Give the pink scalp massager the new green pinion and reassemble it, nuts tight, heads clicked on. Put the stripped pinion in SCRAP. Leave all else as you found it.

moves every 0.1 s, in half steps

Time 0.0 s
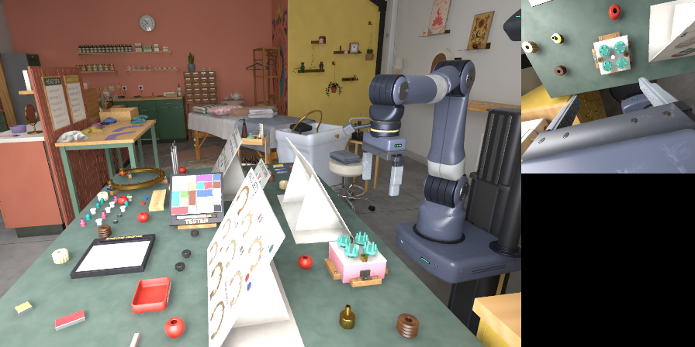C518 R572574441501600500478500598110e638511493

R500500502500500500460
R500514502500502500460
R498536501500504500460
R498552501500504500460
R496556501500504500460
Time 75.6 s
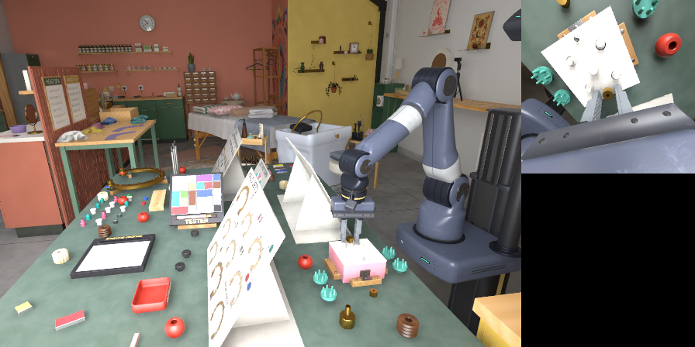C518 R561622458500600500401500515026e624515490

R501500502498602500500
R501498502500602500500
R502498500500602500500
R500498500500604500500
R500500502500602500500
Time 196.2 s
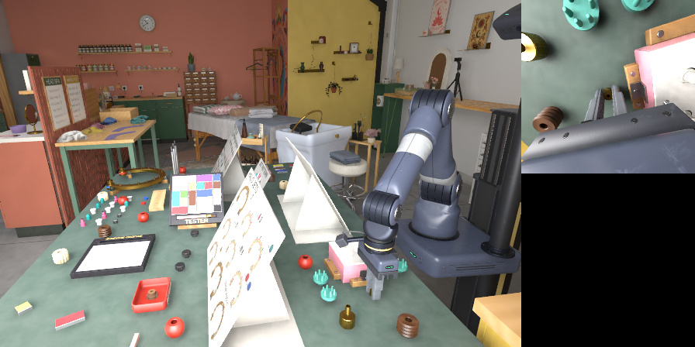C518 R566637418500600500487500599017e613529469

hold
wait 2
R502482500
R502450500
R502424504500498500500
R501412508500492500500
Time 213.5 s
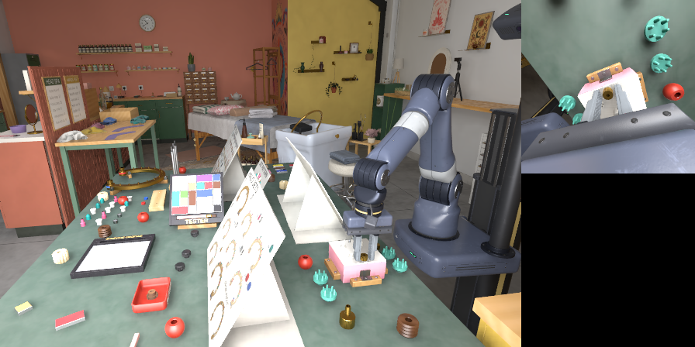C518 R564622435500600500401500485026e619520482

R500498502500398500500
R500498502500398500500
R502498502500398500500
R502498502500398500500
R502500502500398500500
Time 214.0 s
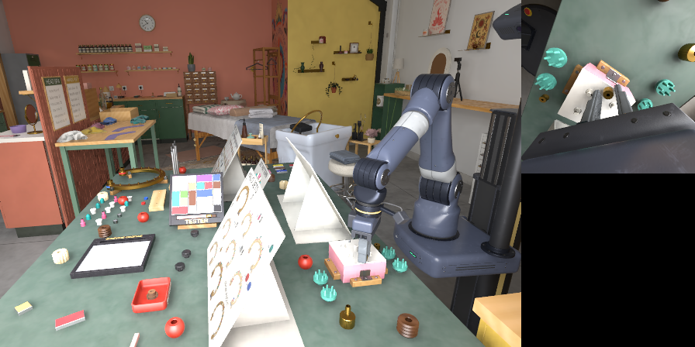C518 R564622435500600500456500410026e619520482

R500500502500396500500
R500498502500396502500
R500498502500398502500
R502498500500406500500
R502498500500440500500
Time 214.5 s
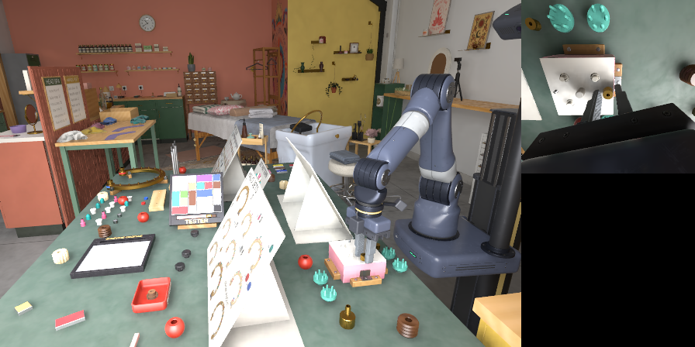C518 R564622435500600500541500409026e619520482

hold
R502500502500498500500
R500500502
R500498502500500500474
hold
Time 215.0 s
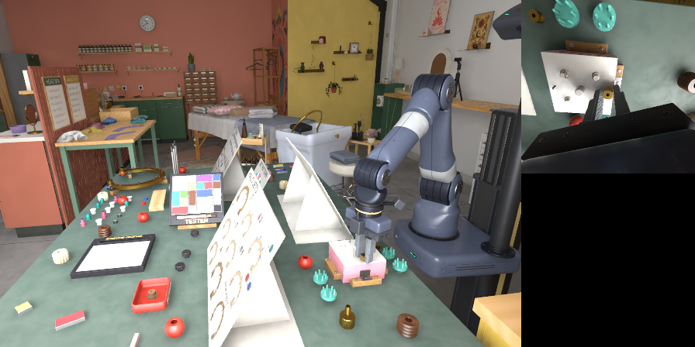C518 R564622434500600500548500413021e619520482

hold
hold
R502498502500508500500
R502498502500544500500
R502498502500582500500
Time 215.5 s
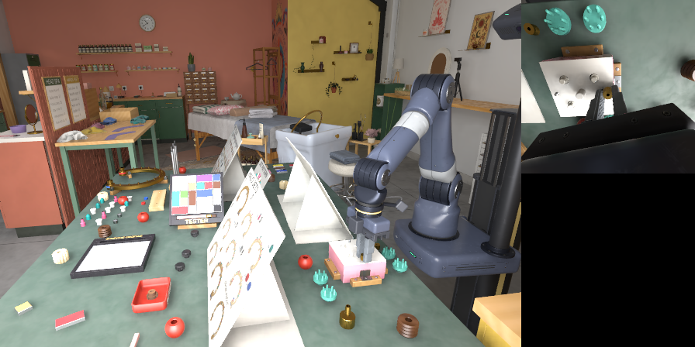C518 R564622435500600500535500406016e619520482

R502498502500600500500
R502498502500602500500
R502498502498602500500
R502498502498604500500
R502498502500602500500
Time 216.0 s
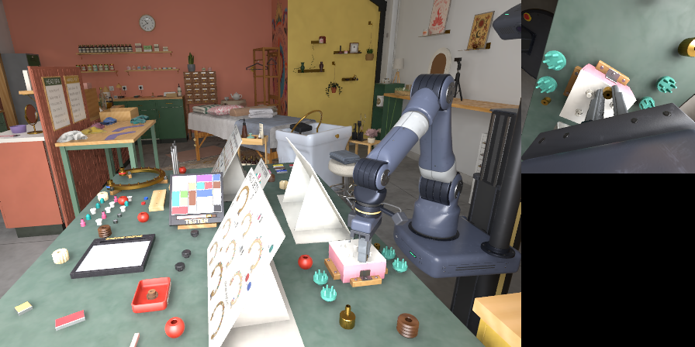C518 R564622435500600500436501423016e619520482

R502498500500602500500
R502498500500604502500
R502498500500602502500
R500498500498604500500
R500498500498602500500
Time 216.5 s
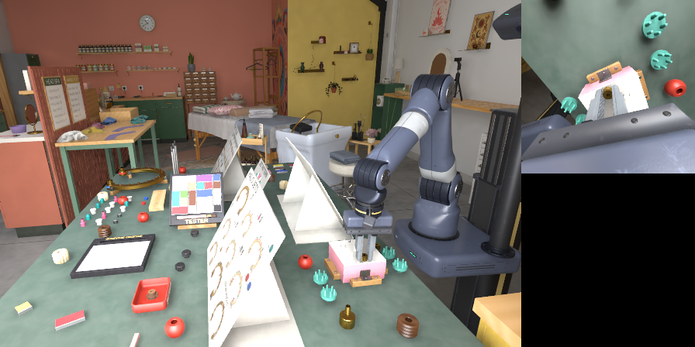C518 R564622435501600501401501511016e619520482

R500498500498602502500
R500498500498602502500
R500498500498602502500
R500498500498602502500
R500498500498602502500
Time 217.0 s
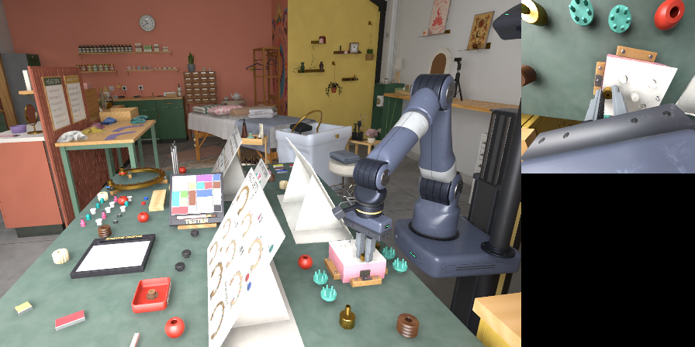C518 R564622435501600500453500588016e619520482

R500498500500602502500
R500498502500602500500
R500498502498604500500
R500498502500602502500
R500498502500602502500
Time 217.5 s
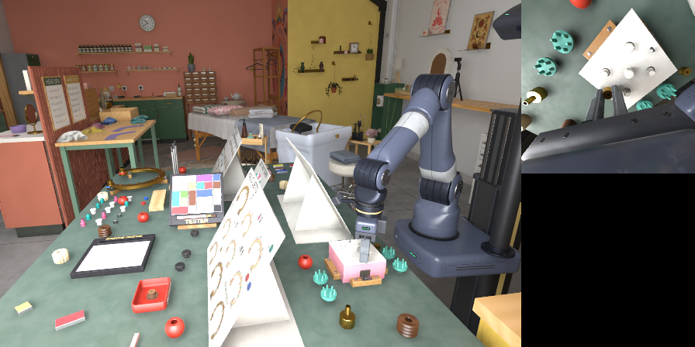C518 R564622435500600500538500592016e619520482

R500498502498602502500
R500498502498602502500
R500498502498602500500
R500498502500602500500
R500498502500604502500
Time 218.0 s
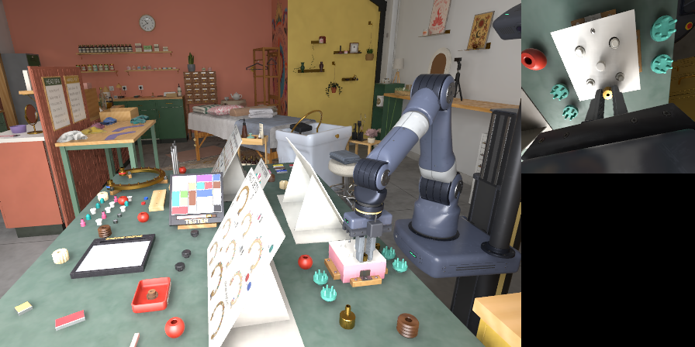C518 R564622434500600500599500511016e619520482

R500498502500604502500
R500498502500604502500
R500498502500596502500
R500498502500558502500
hold
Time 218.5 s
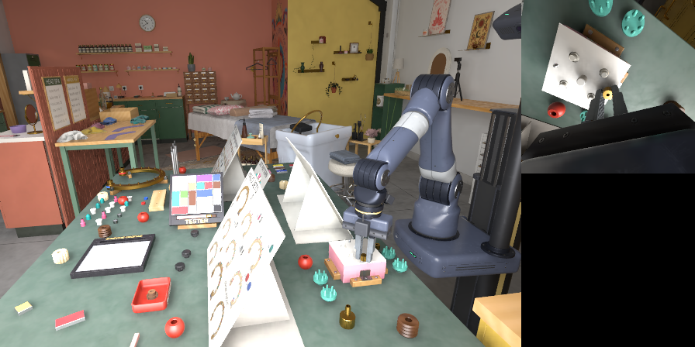C518 R564622434500600500580500440016e619520482

hold
hold
R502498502500500502510
hold
hold
hold
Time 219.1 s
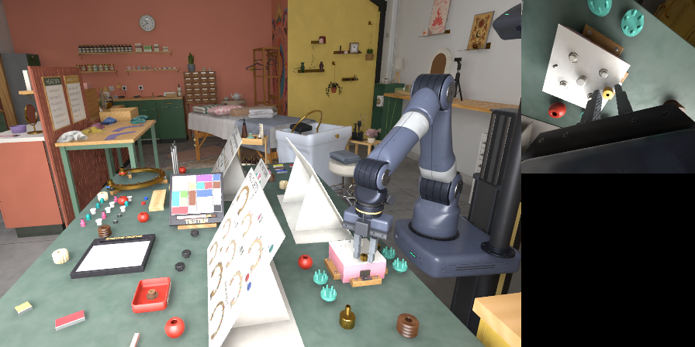C518 R564622434500600500580500440026e619520482

R500500502500474500500
R500500502500430500500
R500498502500400500500
R502498502500392500500
R502498502500390500500
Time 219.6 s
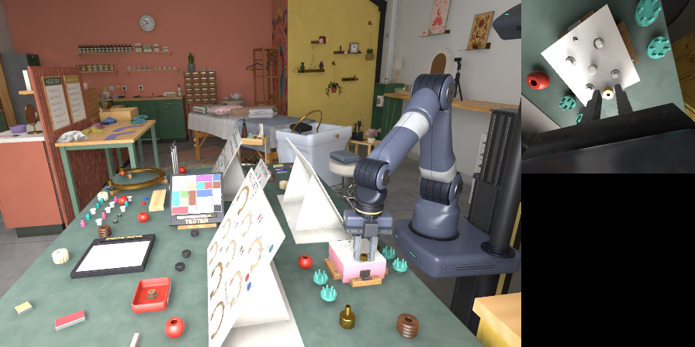C518 R564622434500600500600500502026e619520482

R502498502500392500500
R500498502500392500500
R500500502500390500500
R502500502500390500500
R502498502502392500500
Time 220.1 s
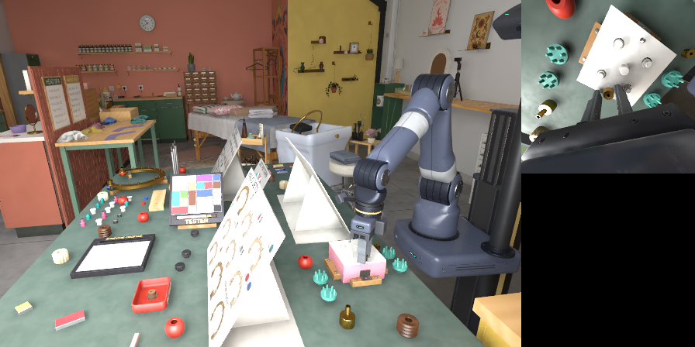C518 R564622434500600499558500582026e619520482

R500498502502390500500
R500500502500390500500
R502498502500390500500
R502498502500390500500
R502498502500390500500
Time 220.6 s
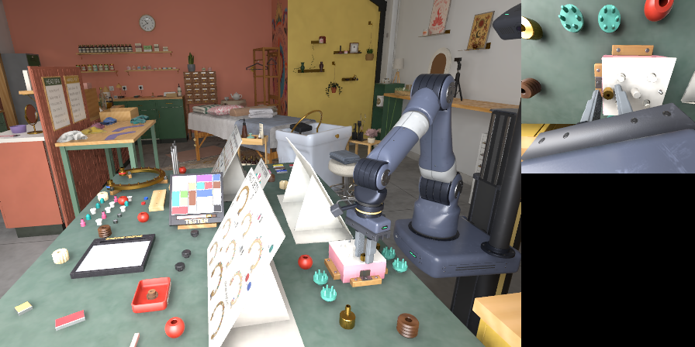C518 R564622435500600500458500591026e619520482

R500500502502390500500
R500498502502388500500
R502498502500390500500
R502498502500392500500
R502498502500392500500
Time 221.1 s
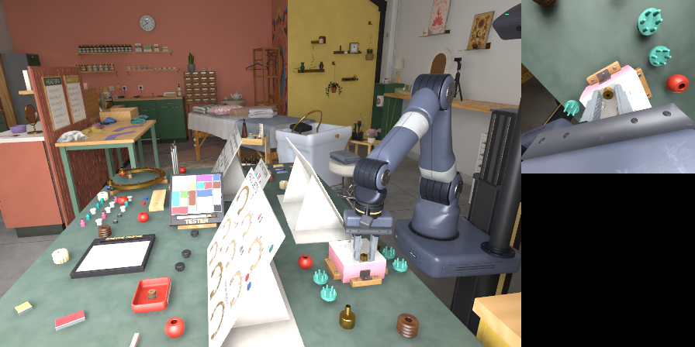C518 R564622435500600500400500509026e619520482

R500500502500392500500
R500500502502390500500
R500498502502390500500
R502498502500390500500
R502498502500388500500
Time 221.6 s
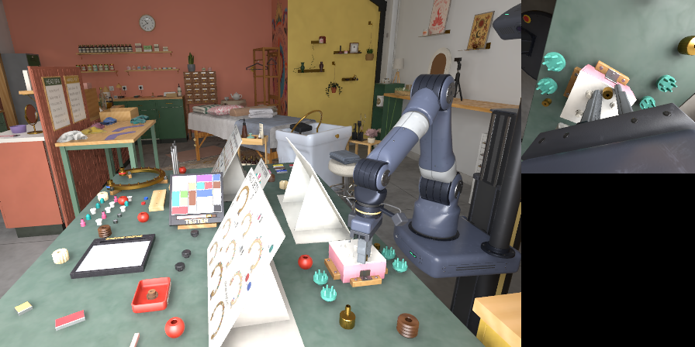C518 R564622435500600500450500413026e619520482

R502498502500390500500
R500498502500392500500
R500500502500390500500
R500500502500416500500
R502498502500460500500
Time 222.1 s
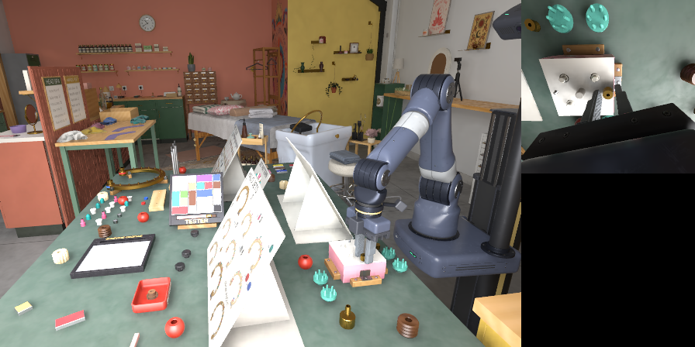C518 R564622435500600500544500410026e619520482

hold
hold
R500500502500500500500
hold
R502498502
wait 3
R502498502
hold
hold
R500498502500500500473
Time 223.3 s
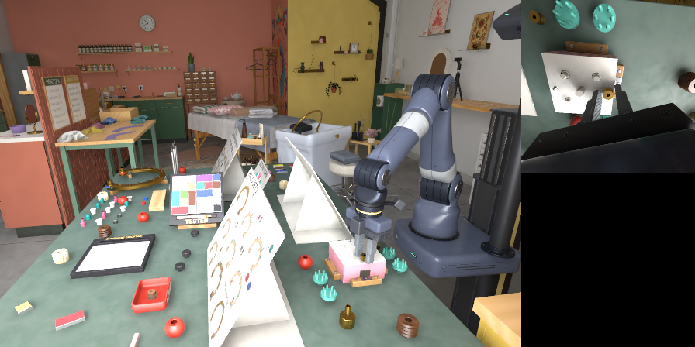C518 R564622435500600500548500412026e619520482

hold
hold
hold
R502498502500508500500
R502498502500546500500
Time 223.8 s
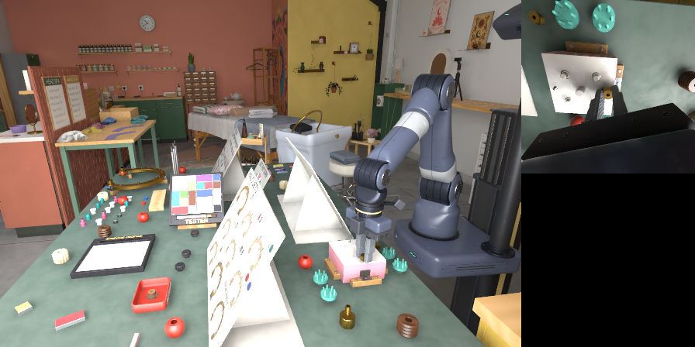C518 R564622435500600500547500412016e619520482

R502500502498588500500
R502500504498606502500
R502498504500608500500
R502500504500610500500
R502500502500610500500
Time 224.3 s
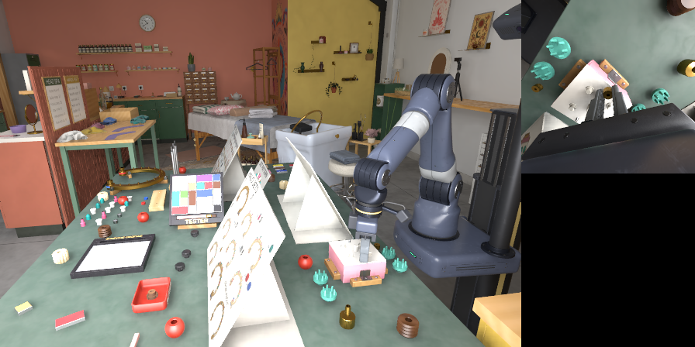C518 R564622435500600500464500407016e620519482

R502500502500610500500
R502498502498610500500
R502498502498608500500
R502500504500608500500
R502498504500610500500
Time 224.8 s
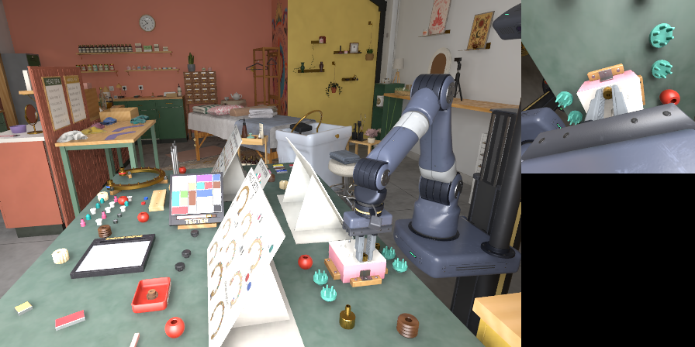C518 R564622435500600500400500495016e619520482

R502498502500610500500
R502498502500610502500
R502500502500608502500
R502498502498608500500
R502498502498610500500
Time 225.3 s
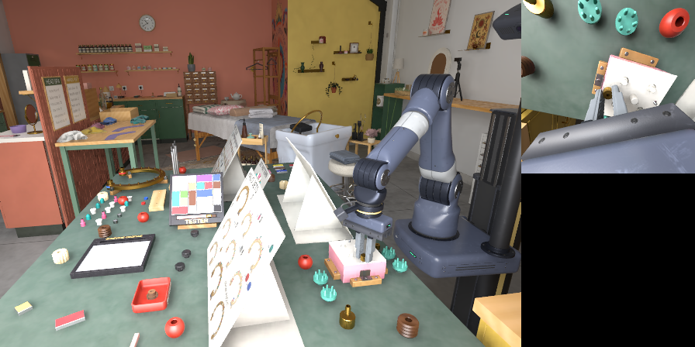C518 R564622435501600500444500583016e619520482

R502498502500612500500
R502500502500612500500
R502498502500610502500
R502498502500608502500
R502498502498608500500
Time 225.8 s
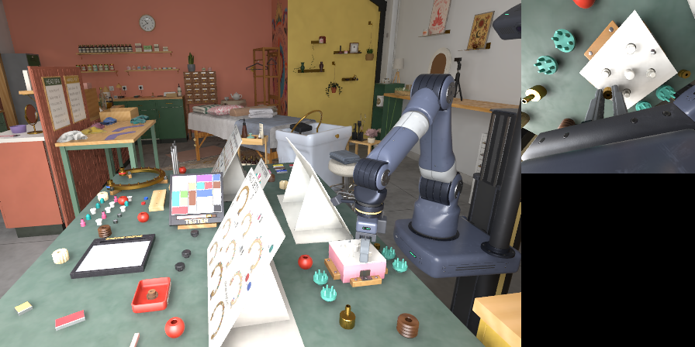C518 R564622435500600500544500590016e619520482

R502500502498612500500
R502498502498612502500
R502498502500608502500
R502498502500610502500
R502498502498608502500
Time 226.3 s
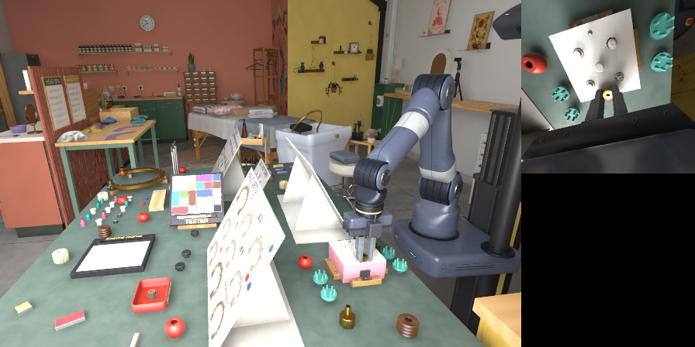C518 R564622435500600500599500516016e619520482

R502498502498610502500
R502498504500602500500
R502498502500562500500
R502498502500522500500
hold
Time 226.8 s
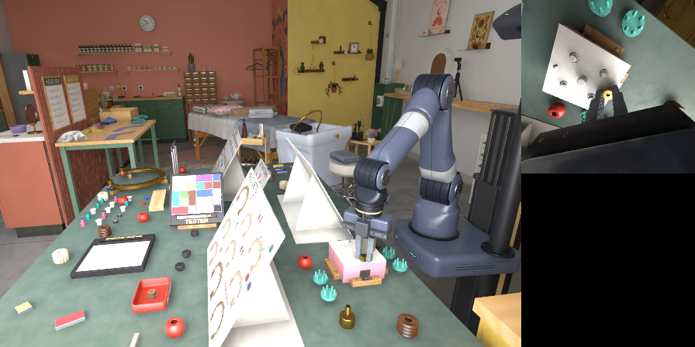C518 R564622435500600500580500440016e619520482

hold
R502498502500498500510
R502498502500498500509
hold
hold
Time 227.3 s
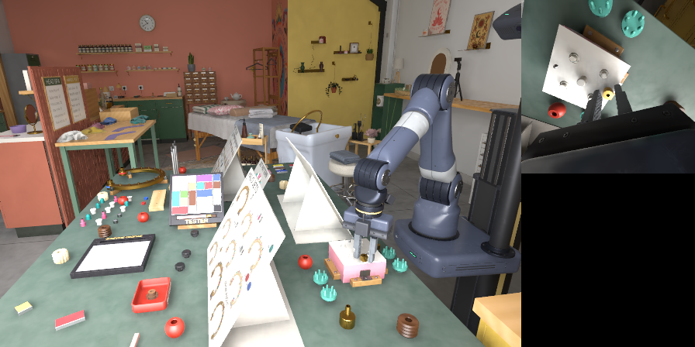C518 R564622435500600500580500440025e619520482

R500500502500494500500
R500500502500458500500
R500498502500418500500
R502498502500400500500
R502498502500398500500
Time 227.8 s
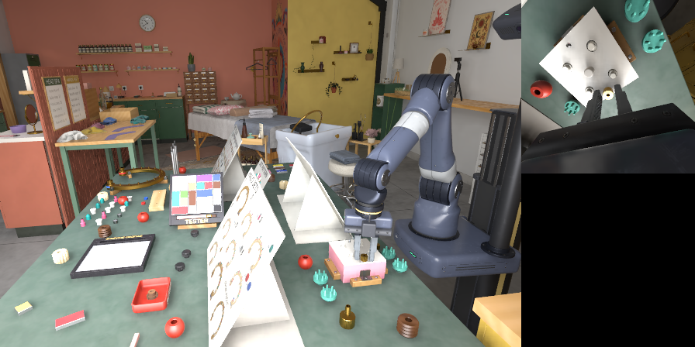C518 R564622435500600500599500488025e619520482

R502498502500398500500
R500498502500396500500
R500500502500398500500
R500500502500398500500
R502498502500400500500
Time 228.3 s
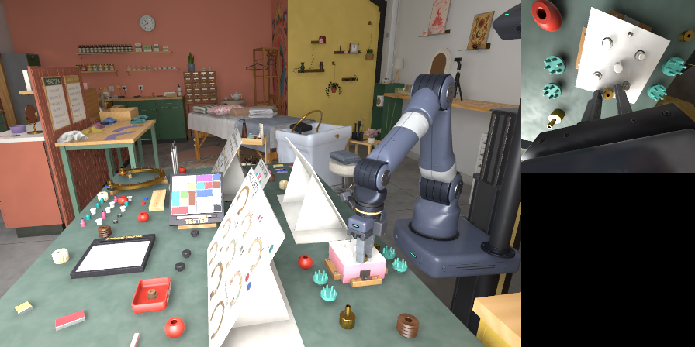C518 R564622435500600500566500575025e619520482

R502498502500398500500
R502498502500396500500
R500498502500396500500
R500498502500398500500
R502500502502398500500
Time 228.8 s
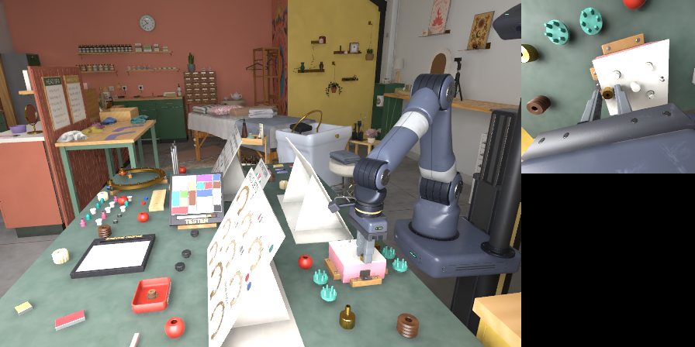C518 R564622435500600500484500599025e619519482

R502500502502398500500
R502498502500398500500
R500498502500398500500
R500498502500398500500
R502498502500398500500
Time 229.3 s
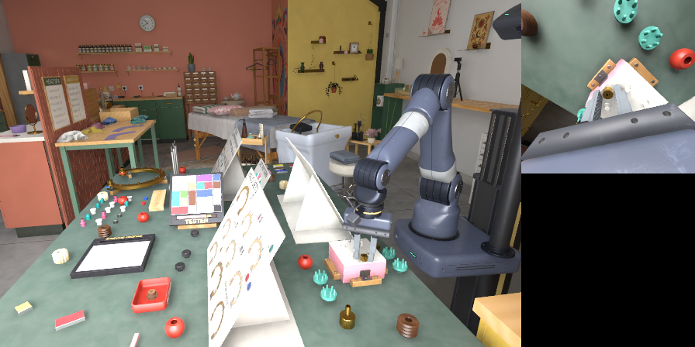C518 R564622435500600500405500533025e619520482

R502498502500398500500
R502500502502396500500
R500500502502398500500
R500498502500398500500
R500498502500396500500
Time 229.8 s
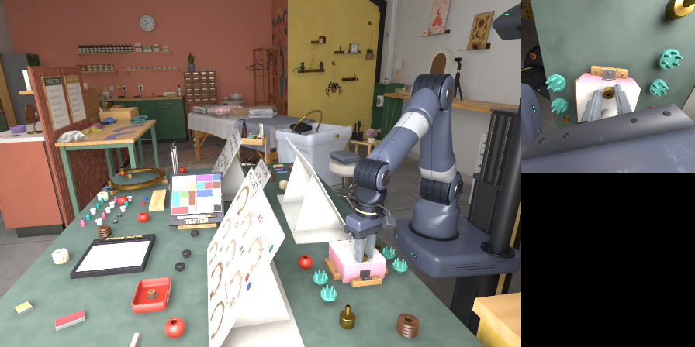C518 R564622435500600500419500441025e619520482

R502498502500396500500
R502498502500398500500
R502498502500398500500
R500500502500396500500
R500500502500398500500
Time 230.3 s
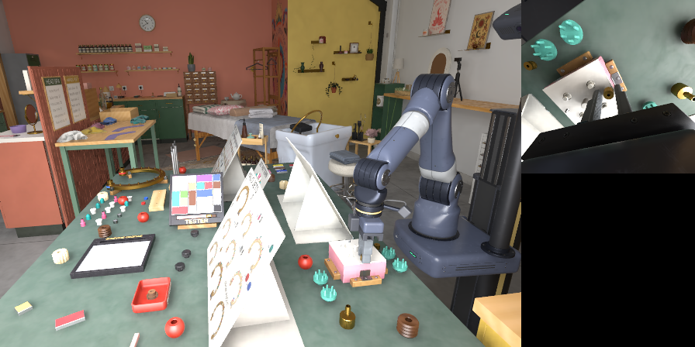C518 R564622435500600500505500400025e619520482

R500498502500406500500
R502498502500442500500
R502498502500478500500
hold
hold
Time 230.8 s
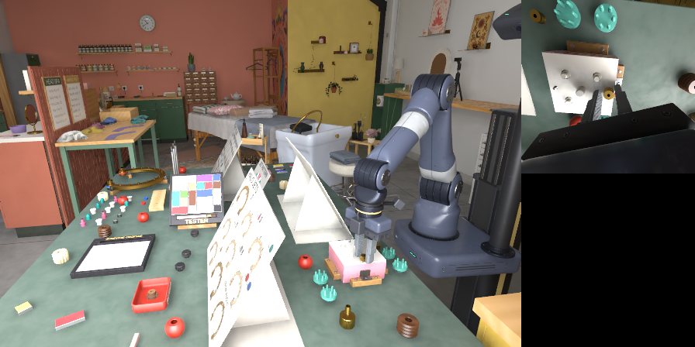C518 R564622435500600500549500413025e619520482

hold
hold
R500500502
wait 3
R500498500500500500474
hold
R502500502
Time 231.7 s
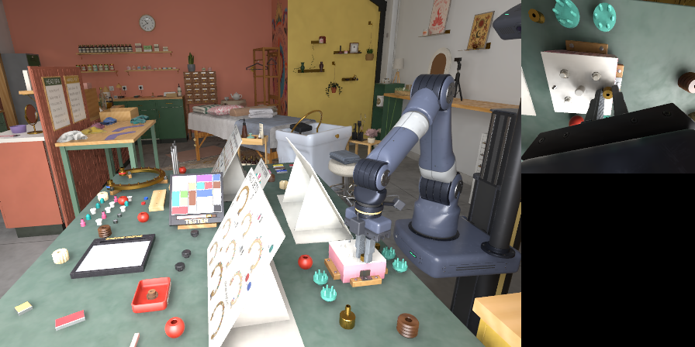C518 R564622435500600500549500413017e619520482

hold
R502500504500526500500
R502500504500570500500
R502500504500598502500
R502500504500606502500
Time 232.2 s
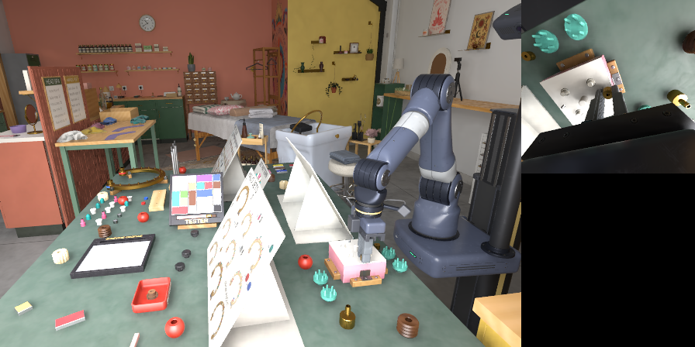C518 R564622435500600500496500400016e619520482

R502500502500608500500
R502500502498610500500
R502500502498610500500
R502500502498608500500
R502500502500610500500
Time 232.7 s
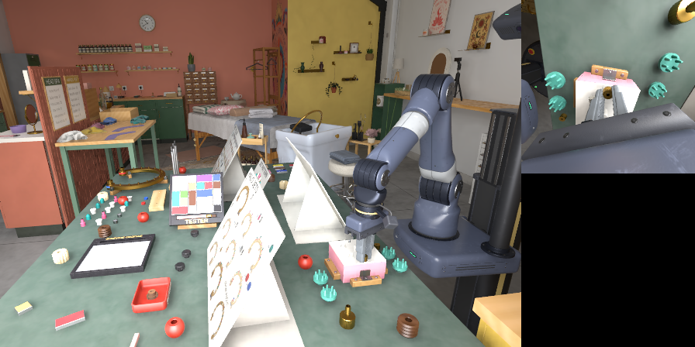C518 R564622435500600501412500453016e619520482

R500500502500608500500
R500500502498608500500
R500500502498608502500
R500500502500610502500
R500500502500610500500
